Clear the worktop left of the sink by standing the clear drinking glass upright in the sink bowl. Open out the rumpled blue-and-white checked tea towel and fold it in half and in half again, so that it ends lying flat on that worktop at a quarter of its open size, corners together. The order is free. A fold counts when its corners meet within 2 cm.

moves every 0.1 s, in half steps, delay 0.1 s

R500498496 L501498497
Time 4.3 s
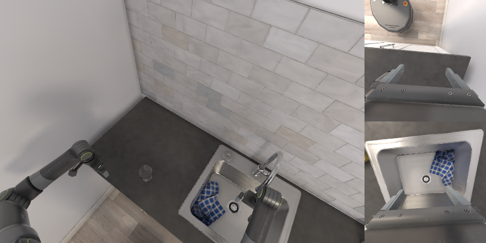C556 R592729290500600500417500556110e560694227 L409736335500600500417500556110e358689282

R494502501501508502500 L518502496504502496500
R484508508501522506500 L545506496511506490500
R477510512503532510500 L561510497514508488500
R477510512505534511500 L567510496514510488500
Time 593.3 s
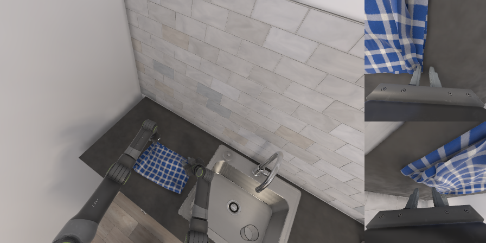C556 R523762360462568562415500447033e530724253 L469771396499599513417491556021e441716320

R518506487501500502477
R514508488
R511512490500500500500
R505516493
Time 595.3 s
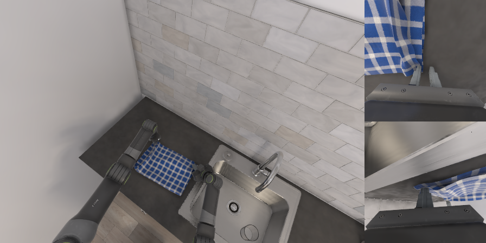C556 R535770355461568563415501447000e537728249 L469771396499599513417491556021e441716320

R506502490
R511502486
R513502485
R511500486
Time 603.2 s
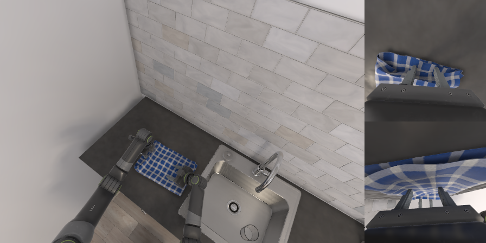C556 R501770345435561545444501417066e524734248 L464771373500600500536501593046e428735312

L488500504500510500500
L487500506500510500500
L487500506500510500500
L487500504500510500500
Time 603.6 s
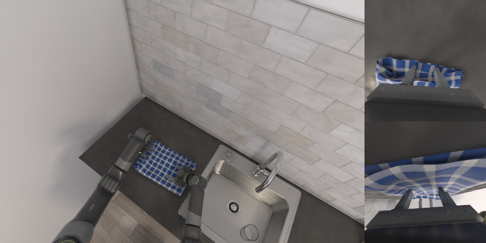C556 R501770345435561545444501417066e524734248 L462772375500600500543500590046e426734313

L487500504500510500500
L487500504500510500500
L488500504501508502500
L494500501501504502500
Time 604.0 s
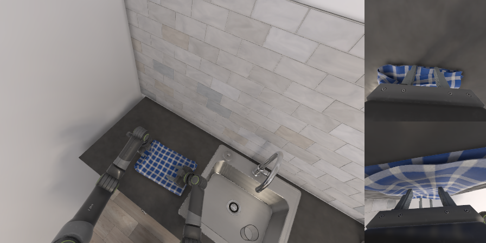C556 R501770345435561545444501417066e524734248 L460772376500600500549500587046e425733314

hold
hold
hold
L499490498
L500480496
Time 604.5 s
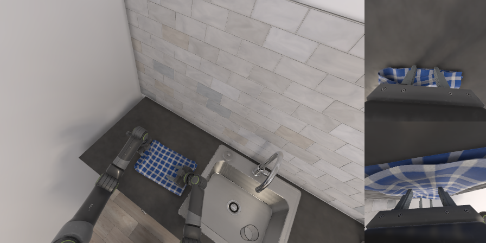C556 R501770345435561545444501417066e524734248 L459771377500600500551500586046e424733314

L505472488498498496500
L511466481496496491500
L514460473493494490500
L514460471492494488500
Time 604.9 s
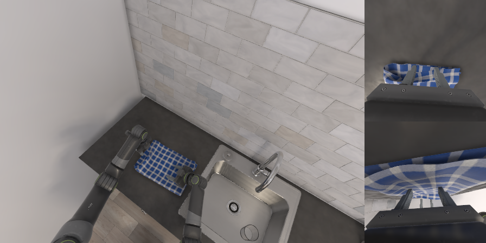C556 R501770345435561545444501417066e524734248 L460766375503600498550500587046e423732314

L512474479496496491500
hold
hold
hold
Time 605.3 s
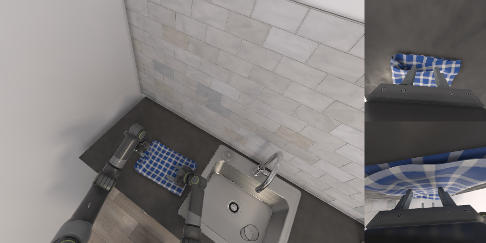C556 R501770345435561545444501417066e524734248 L462761371509599495547500588046e421732315

L498502492500492500493
L496504488501484502485
L496506487502480504500
L497506484502480504478
